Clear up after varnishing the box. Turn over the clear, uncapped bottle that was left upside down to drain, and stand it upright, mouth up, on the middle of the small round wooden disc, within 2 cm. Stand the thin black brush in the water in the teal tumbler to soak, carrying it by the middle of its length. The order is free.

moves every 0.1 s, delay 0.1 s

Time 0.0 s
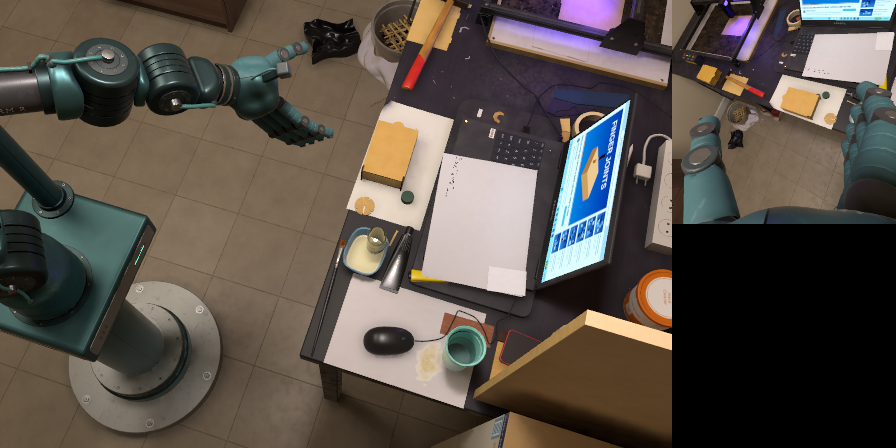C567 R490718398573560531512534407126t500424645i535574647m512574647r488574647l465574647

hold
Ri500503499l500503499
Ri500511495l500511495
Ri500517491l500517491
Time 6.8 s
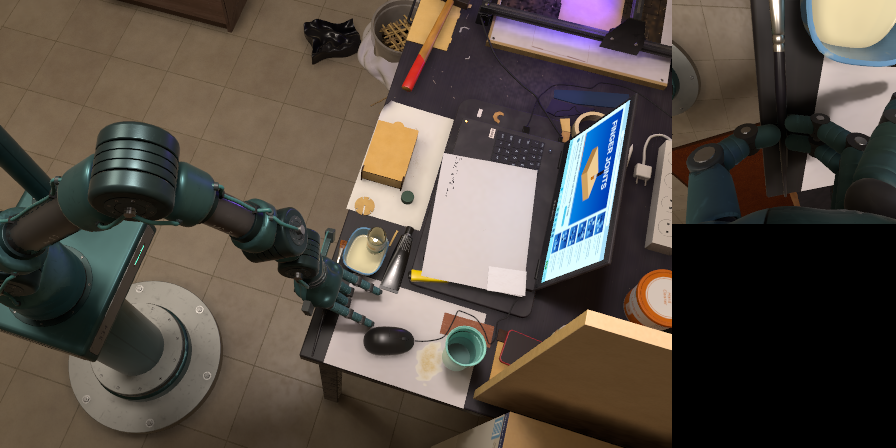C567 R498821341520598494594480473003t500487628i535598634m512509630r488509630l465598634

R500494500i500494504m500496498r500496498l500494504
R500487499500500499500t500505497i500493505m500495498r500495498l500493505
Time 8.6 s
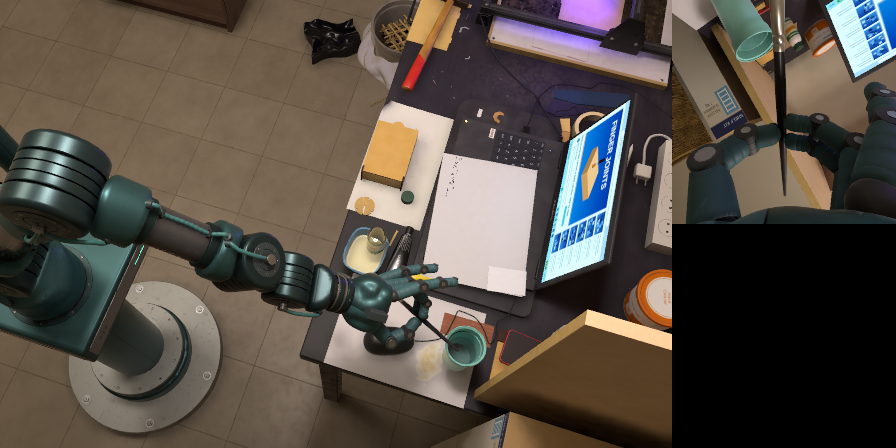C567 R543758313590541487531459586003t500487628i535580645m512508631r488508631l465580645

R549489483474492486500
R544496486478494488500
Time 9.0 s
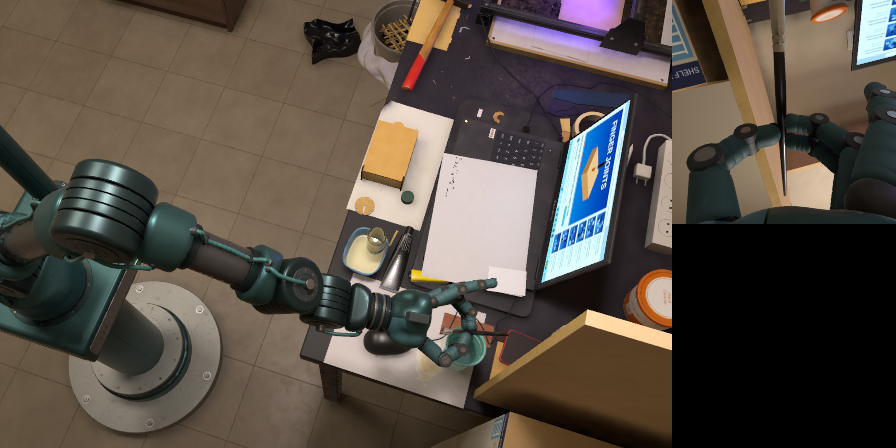C567 R560755307597521486518484597003t500487629i535580645m512508631r488508631l465580645

R520504496495499496500
R513503498
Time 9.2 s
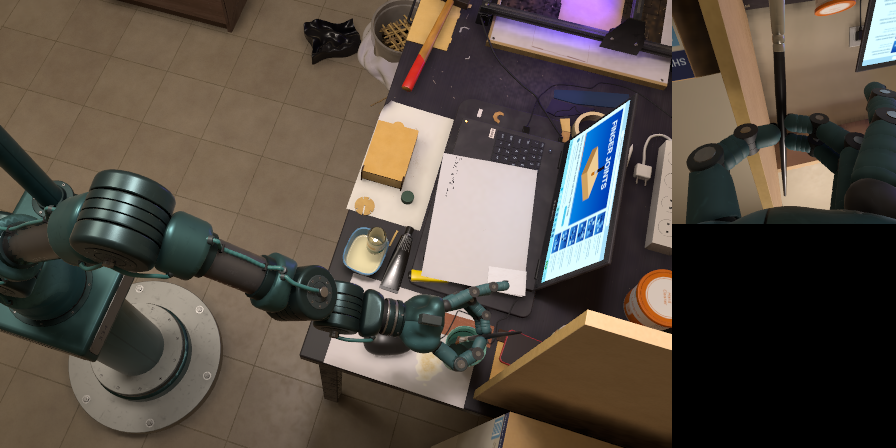C567 R565755306597518485517487598003t500487628i535580645m512508631r488508631l465580645

R506501499
R502501500500500499500
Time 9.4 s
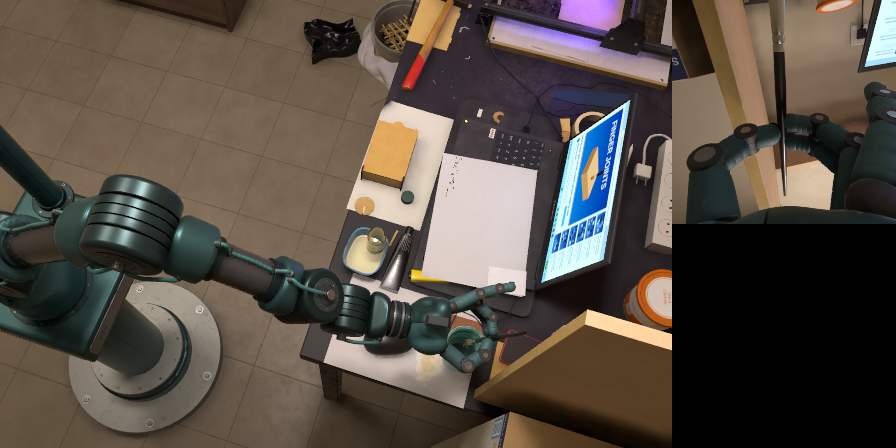C567 R567756306597517486517487598003t500487628i535580645m512508631r488508631l465580645

hold
hold
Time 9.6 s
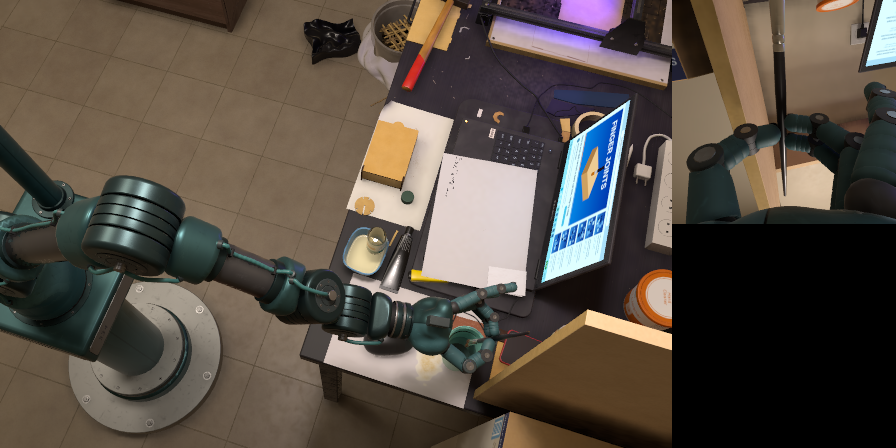C567 R567756306598517486517487598003t500487628i535580645m512508631r488508631l465580645

hold
R500508500
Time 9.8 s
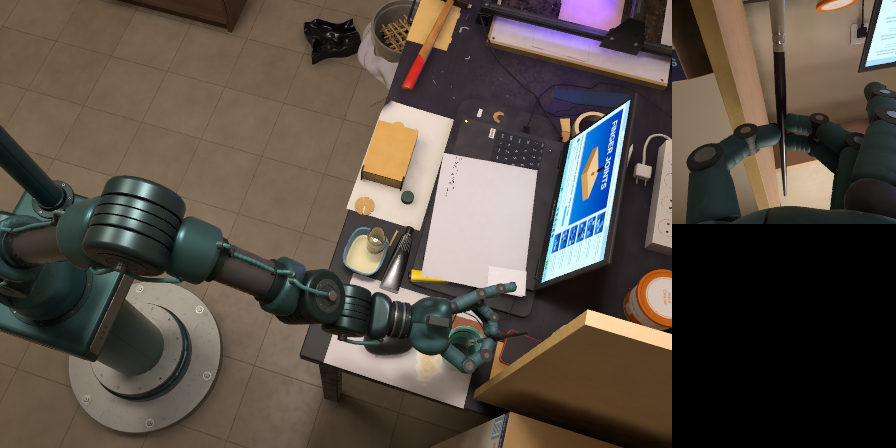C567 R567756306598517486517487598003t500487628i535580645m512508631r488508631l465580645

R499517500
R499528500
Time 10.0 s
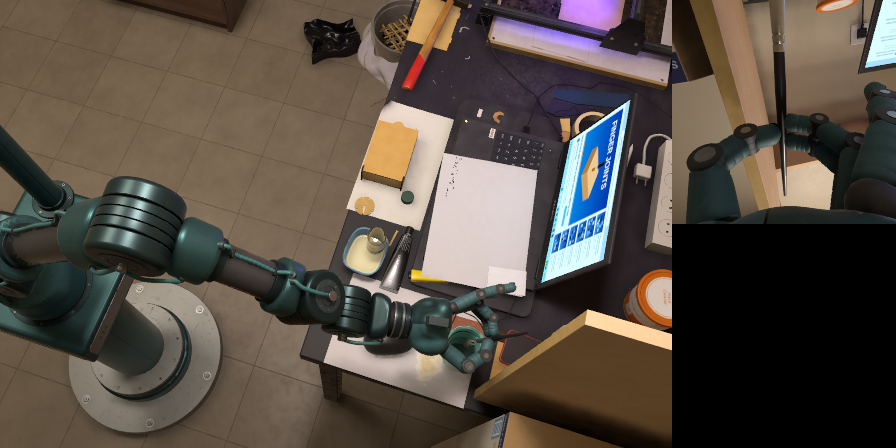C567 R566759306598517486517487598003t500487628i535580645m512508631r488508631l465580645

R498532500
R498538500
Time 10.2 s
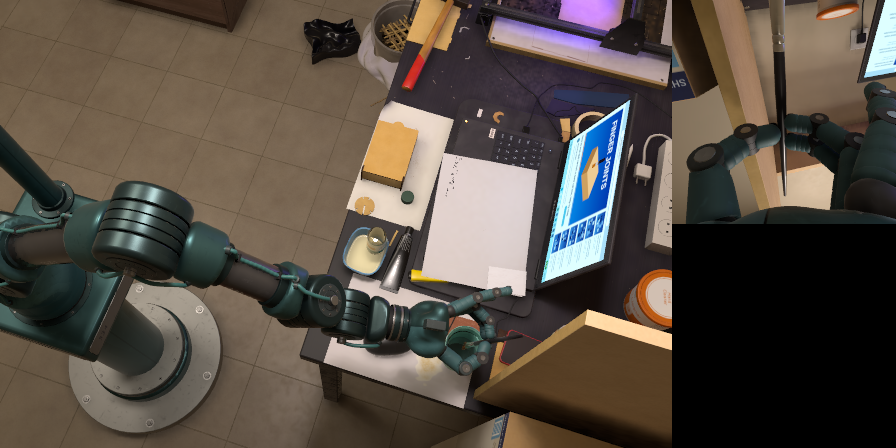C567 R566765306598517486517487598003t500487628i535580645m512508631r488508631l465580645

R497540500500501499500
R498539500
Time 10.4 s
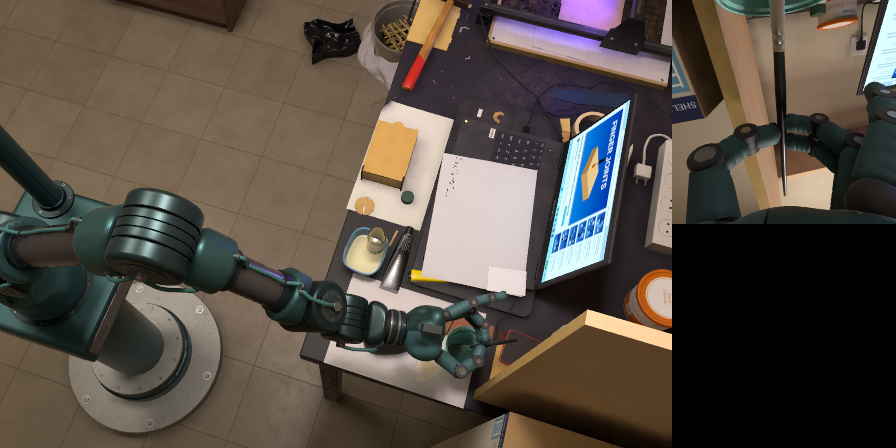C567 R566773306598516485517487598003t500487628i535580645m512508631r488508631l465580645

R498534500
R498528500
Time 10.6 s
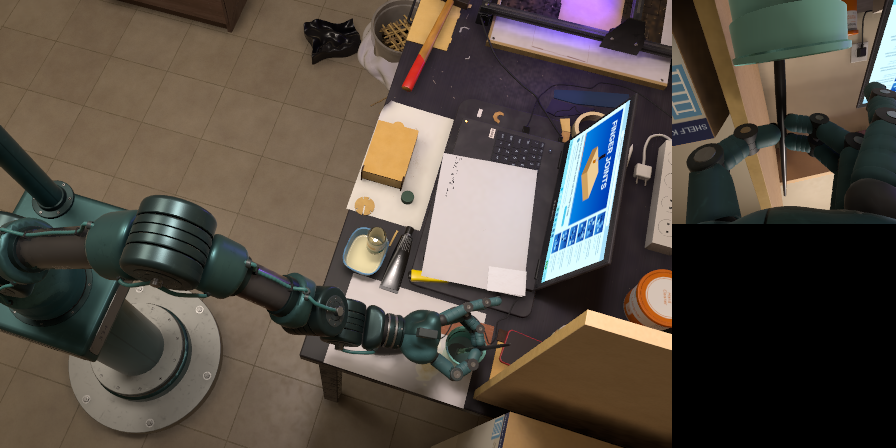C567 R565780306598516485517487598003t500487628i535580645m512508631r488508631l465580645

R499523500
R499517500
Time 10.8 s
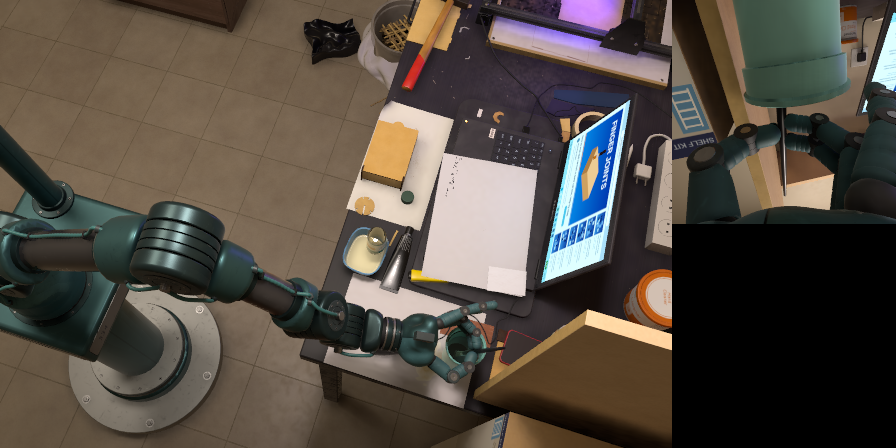C567 R565785306598516485517487598003t500487628i535580645m512508631r488508631l465580645

R499511500
R499507500
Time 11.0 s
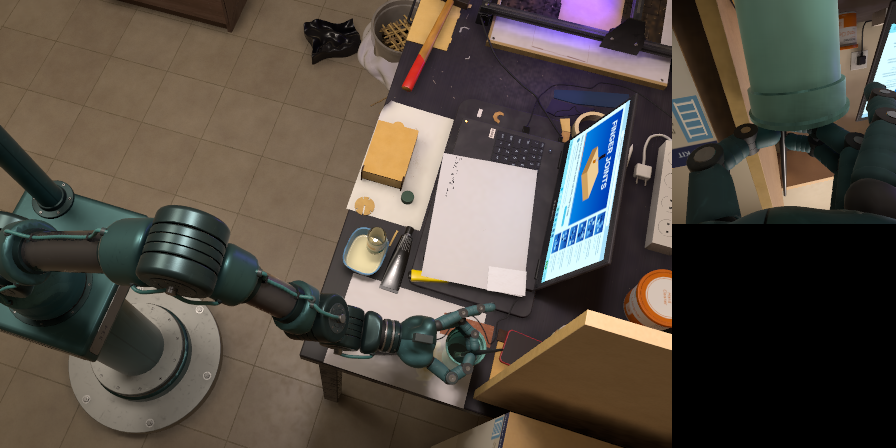C567 R565787306598516485517487598003t500487628i535580645m512508631r488508631l465580645

hold
hold
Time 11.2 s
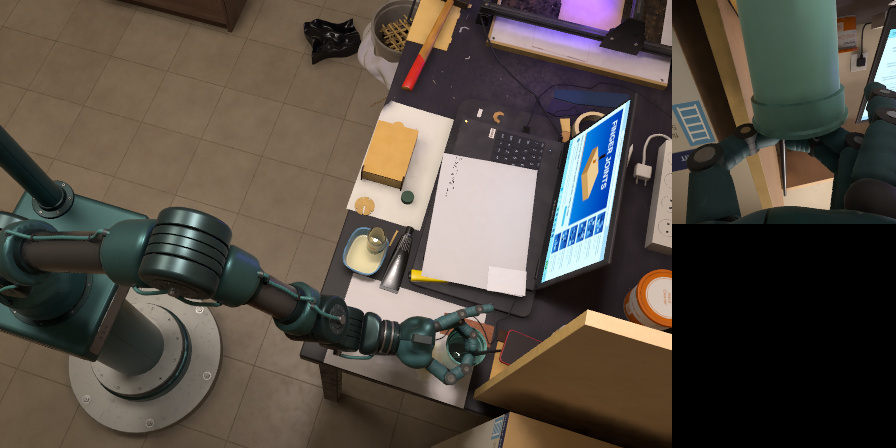C567 R565788306598516485517487598003t500487628i535580645m512508631r488508631l465580645

hold
Rt500504498i500499500l500499500
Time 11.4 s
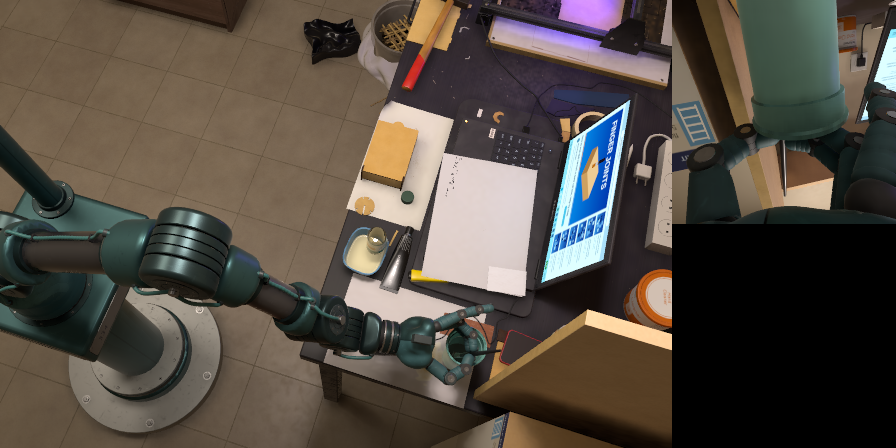C567 R565788306598516485517487598003t500487628i535580645m512508631r488508631l465580645

Rt500502499m500498499r500498499
Rt500499500i500501500m500501500r500501500l500501500
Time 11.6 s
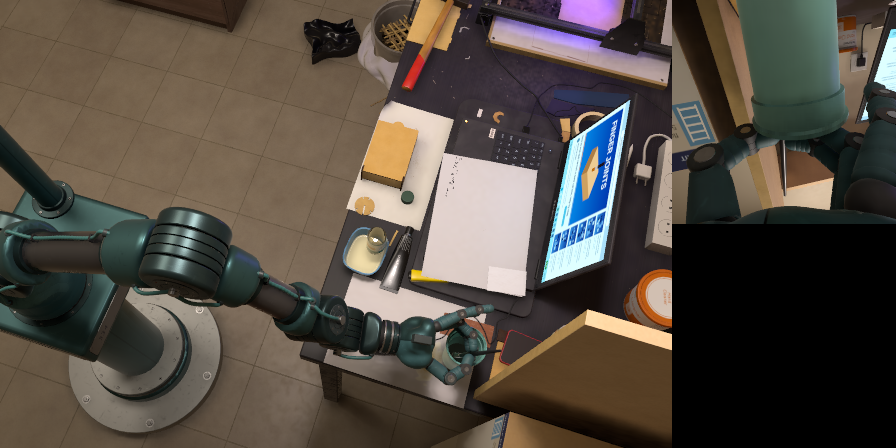C567 R565788306598516485517487598003t500487629i535579645m512508631r488508631l465579645

Ri500501500l500501500
Rt500499500m500502500r500502500
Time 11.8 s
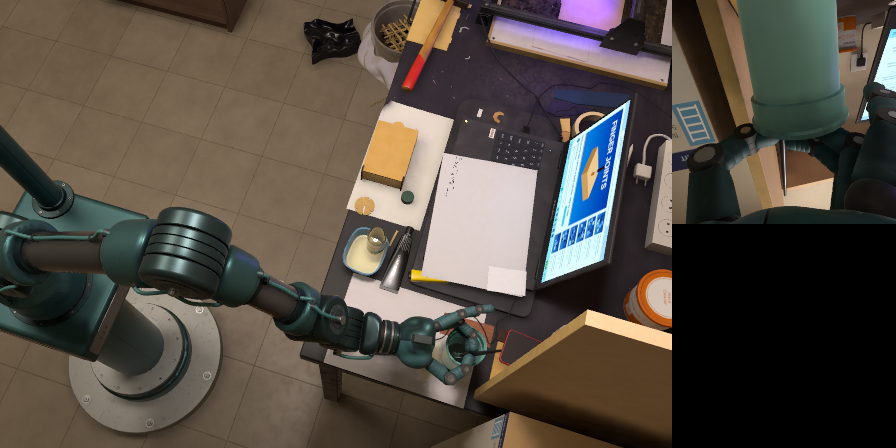C567 R565788306598516485517487598004t500487629i535580645m512509631r488508631l465580645

Rt500497500i500506497m500504500r500504500l500506497
Rt500495500i500512493m500507500r500507500l500512493
